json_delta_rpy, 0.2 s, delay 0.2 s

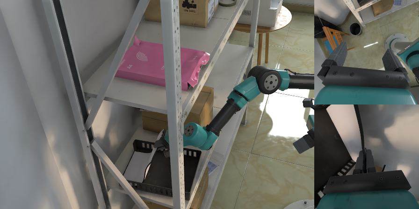R 918 42 943, 82 -24 -52, 50 -15 85, 5. L 423 364 1255, 45 -27 -85, -77 -60 -22, 94. Camera 853 1199 2133, 4 -77 -64, -100 1 -7

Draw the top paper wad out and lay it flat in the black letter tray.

{"right": {"position": {"x": -26.3, "y": 7.6, "z": -27.8}, "rotation": {"roll": 1.8, "pitch": 6.1, "yaw": 0.1}, "grip": 0.00}}
